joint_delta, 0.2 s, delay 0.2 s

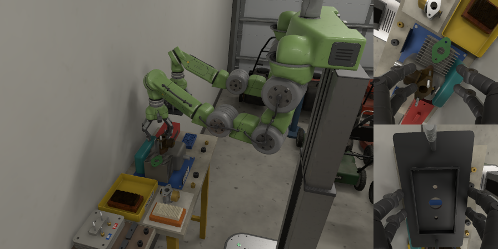R joints 4 1 81 31 120 148 -64, 552 -230 1096, 0 0 -100, -100 0 0, 96, tips 18 -56 147, 18 56 147, -18 56 147, -18 -56 147. L joints -16 7 72 35 118 150 -19, 551 67 1092, 0 0 -100, 89 47 0, 62, tips 18 39 146, 18 -39 146, -18 -39 146, -18 39 146. Torso joints 833. Base. Camera 156 1040 1771, 23 -83 -51, -96 -27 0

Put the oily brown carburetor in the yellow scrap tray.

R500496509488513483513485t500518500i500473500m500471499r500528499 L470537433541471535780501t500500500i500500500m500500500r500501500 T503 B500500500
